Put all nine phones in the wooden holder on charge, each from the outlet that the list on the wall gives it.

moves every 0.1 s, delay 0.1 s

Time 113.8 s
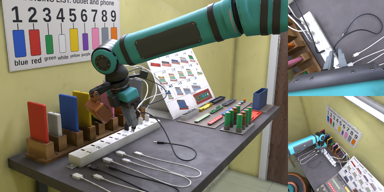C514 R490578482528593523563500422014

R477500486515481485500
R471500486515482487500
R466502491511487491500
R464502498506493495500
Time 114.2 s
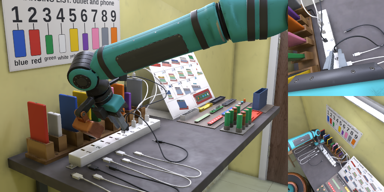C514 R481578477536581546579500439014

R475502502
R488501502
hold
hold
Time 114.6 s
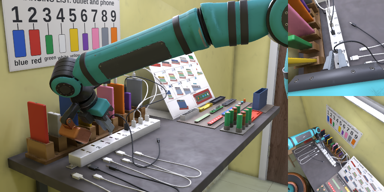C514 R472579477537578550581499441014

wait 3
R502498500
hold
hold
R502500500
R503502500
R503504500
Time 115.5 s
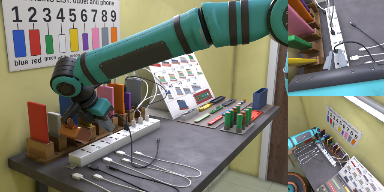C514 R472579477537578550581499442014

R502504500
R501504500
R501504500
R501504500
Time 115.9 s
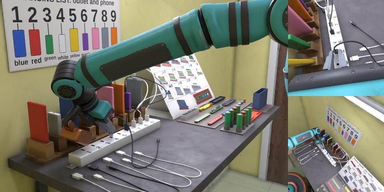C514 R473581477537578550581499442014

R501504500
R501505500
R501506500
R502507500
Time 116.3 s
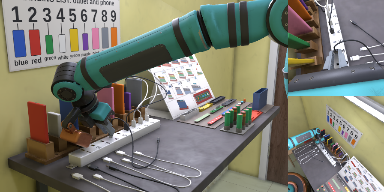C514 R472582477537578551581500442014

R502508500
R502509500
R502510500
R502508500
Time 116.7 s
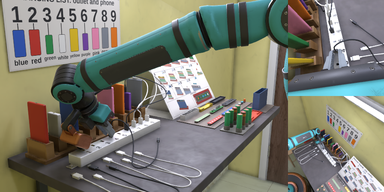C514 R472584477537578551581500442014

hold
hold
R502502500
R502498500498500501514
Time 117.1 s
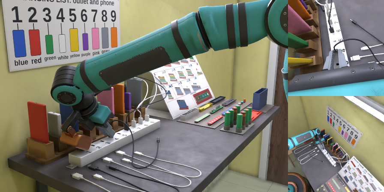C514 R472584477537577552581500442014

R502497500
hold
R502497500
R501496499
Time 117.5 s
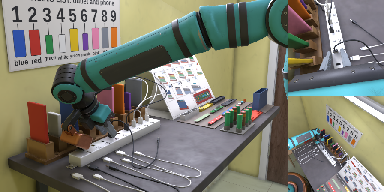C514 R473584477537578551581500442028

R498485491
R496474482498500502500
R502469480490502508500
R512472485481505515494
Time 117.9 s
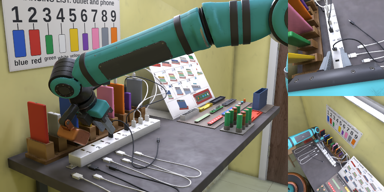C514 R472580474536579550581500442028

R519479493477512519500
R520485498479519519500
R518491502483525517500
R517494504486529516500
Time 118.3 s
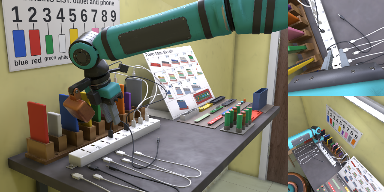C514 R477571470522595522571500429022

R516495505489531516500
R517495505491531516500
R517496505493531516500
R518496506495532516500
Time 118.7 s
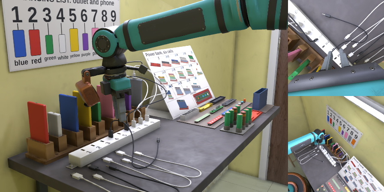C514 R483570472507600503539500408022

R518497507497532516500
R518497507499532517500
R519498507500532517500
R519499507502532517500
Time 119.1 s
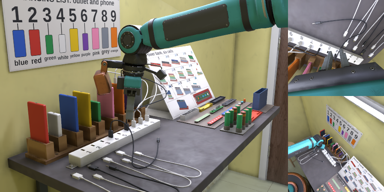C514 R489569475487599500499500400022

R519500507504531517500
R519500507506531516500
R519500507507530515500
R518501507508530514500
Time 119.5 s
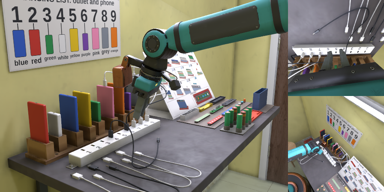C514 R495570477469594513460500408022

R517502506509529513500
R515502505510528511500
R514503505510526509500
R513503505509525507500
